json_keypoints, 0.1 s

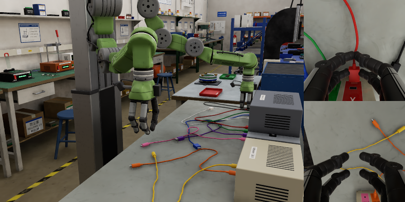R 359 -438 191, 0 0 -100, 0 100 0, 18, tips 18 -17 147, 18 17 147, -18 17 147, -18 -17 147. L 564 404 52, -1 -2 -100, 3 100 -3, 0, tips 18 4 147, 18 -6 147, -18 -15 146, -18 16 145. Base. Camera 723 -1170 487, -40 88 -25, 91 41 -2
{"right": {"points": [359.7, -437.2, 310.9, 359.6, -456.7, 191.0, 359.4, -418.8, 190.8], "thumb": [18.3, -16.8, 146.7], "index": [18.4, 17.1, 146.6], "middle": [-18.4, 17.0, 146.8], "ring": [-18.4, -16.7, 146.7]}, "left": {"points": [565.4, 406.6, 171.8, 564.7, 413.6, 51.5, 564.2, 393.6, 52.0], "thumb": [18.3, 3.7, 146.6], "index": [18.4, -5.6, 146.7], "middle": [-18.4, -15.4, 145.8], "ring": [-18.4, 15.6, 145.4]}, "base": [0.0, 0.0, 0.000]}

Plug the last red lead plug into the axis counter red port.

{"right": {"points": [359.8, -437.1, 310.8, 359.7, -456.6, 190.9, 359.6, -418.8, 190.7], "thumb": [18.7, -17.4, 147.1], "index": [18.4, 17.7, 146.8], "middle": [-18.4, 16.7, 146.7], "ring": [-18.4, -16.6, 146.7]}, "left": {"points": [567.9, 406.8, 169.7, 568.1, 413.7, 49.5, 567.6, 393.7, 50.0], "thumb": [18.3, -27.8, 124.0], "index": [18.4, 37.4, 112.1], "middle": [-18.4, 27.2, 117.6], "ring": [-18.4, -26.0, 118.1]}, "base": [0.1, 0.0, 0.000]}
